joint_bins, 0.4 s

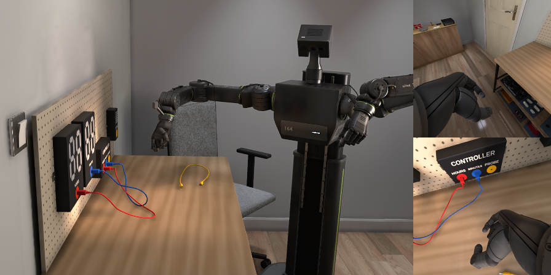R joints 71 89 -71 105 86 -67 125, 489 -437 162, 49 60 -63, 0 -72 -69, 17, tips 13 18 90, 14 58 91, 5 36 62, -8 34 56, -18 32 50. L joints -2 113 17 133 99 -54 91, 419 233 281, 1 -55 -84, -87 -41 26, 13, tips 12 -21 104, 13 -57 105, 6 -36 62, -8 -34 55, -18 -32 50. Torso joints 678. Base. Camera 1900 645 654, -82 -51 -24, -53 85 3

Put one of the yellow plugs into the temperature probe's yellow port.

118 141 122 158 91 139 108 26 128 132 128 129 124 127 128 128 128 128 128 128 128 128 127 128 128 128 128 128 128 128 40 128 128 128 128 128 128 128 128 128 128 128 128 128 128 128 128 128 128 128
